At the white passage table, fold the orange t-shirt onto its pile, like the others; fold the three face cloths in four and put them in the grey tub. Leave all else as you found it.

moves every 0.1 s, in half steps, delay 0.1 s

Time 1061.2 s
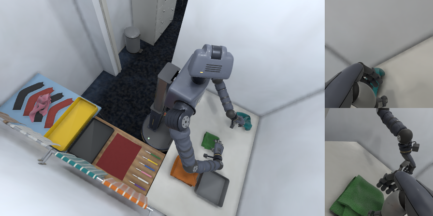C568 R649809291514593535535462586056t515511625i521583625m504582625r488581622l472584609e571732249 L708802336525597495405526520028t515475625i521431625m504432625r488432622l473429609e644743417

R492488486
R492490486
R494490487
R492488486
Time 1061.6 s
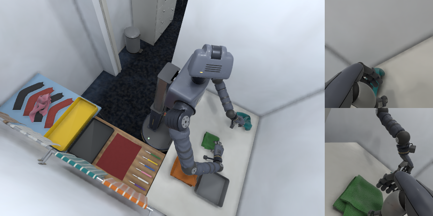C568 R648806288514593535535462586055t515512625i521582626m504582625r488582622l472585609e569731246 L708802336525597495405526520028t515475625i521431625m504432625r488432622l473429609e644743417

R493488485
R494490487
R496494492
hold
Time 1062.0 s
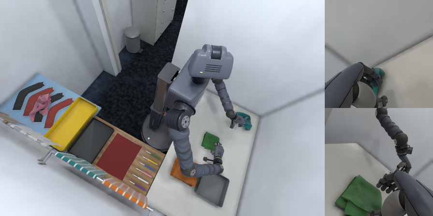C568 R646804285514593535535462586055t515512625i521582626m504582625r488582622l472585609e567729244 L708802336525597495405526520028t515475625i521431625m504432625r488432622l473429609e644743417

hold
R499504502498500499500t500498500i500502500m500501500r500502500l500501500
R500508504497500501500
R502514507495500502500i500501500m500501500
